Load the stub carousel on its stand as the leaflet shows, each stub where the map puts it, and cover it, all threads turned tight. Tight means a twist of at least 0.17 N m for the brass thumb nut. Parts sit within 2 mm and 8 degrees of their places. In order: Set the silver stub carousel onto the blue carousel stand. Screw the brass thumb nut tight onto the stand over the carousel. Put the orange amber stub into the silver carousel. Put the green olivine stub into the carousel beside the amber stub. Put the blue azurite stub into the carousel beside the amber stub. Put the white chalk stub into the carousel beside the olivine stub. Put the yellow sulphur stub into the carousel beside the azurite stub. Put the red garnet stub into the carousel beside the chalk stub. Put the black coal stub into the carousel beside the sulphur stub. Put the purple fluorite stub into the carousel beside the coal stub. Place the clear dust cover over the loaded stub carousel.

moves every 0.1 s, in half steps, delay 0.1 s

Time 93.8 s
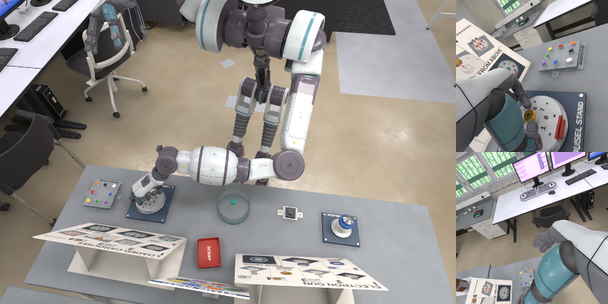C554 R398630455491564424414533539119t521486652i530630654m506630655e395593593 L411768388496600498585505553015t524466634i526417635m509446593e551723399

Li501505500
Lt500496500
Lt500502500i500505500
Li500505500
Lt500497498i500504498m500500499
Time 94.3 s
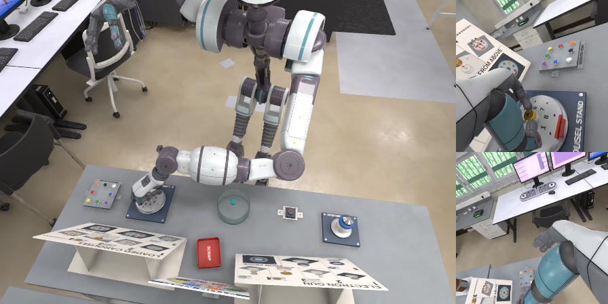C554 R398630455491564424414533539119t521486652i530630654m506630655e395593593 L411768388496600498585505552010t524464634i526422635m509446593e551723399

L500500500t501489496i502509495m500500497
Lt502483493i503514492m500501496
L500500500500518500500t501488495i502511494m500500496
L498500500500546500500t501490497i502510496m500500496
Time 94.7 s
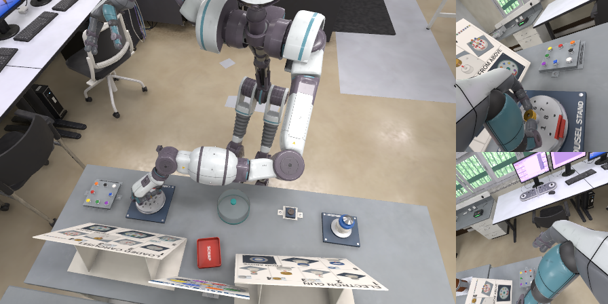C554 R398630455491564424414533539119t521486652i530630654m506630655e395593593 L411768388496600498585505552008t524463632i527424635m509446590e550723399

L498500500500562500500t500489496i502511495m500500496
L498500500502564500500t500488495i502512494m500500496
L498500500502558500500t500486494i502514493m500500496
L496498501502554500500t500485494i503516492m500500496
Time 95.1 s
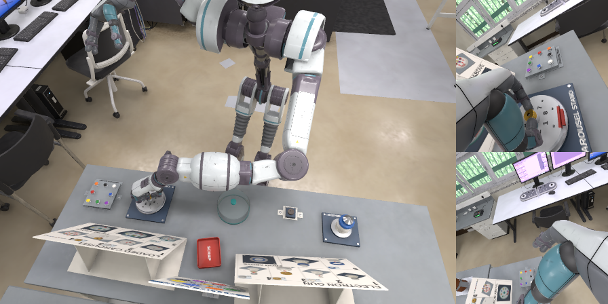C554 R398630455491564424414533539119t521486652i530630654m506630655e395593593 L410768388496600499598504517006t526462632i526424635m509446585e552717395

L496498501502546500500t499483492i503517491m500500496
L498498498502538502500m500499497
L498500498502526502500e488490500
Lm500498499
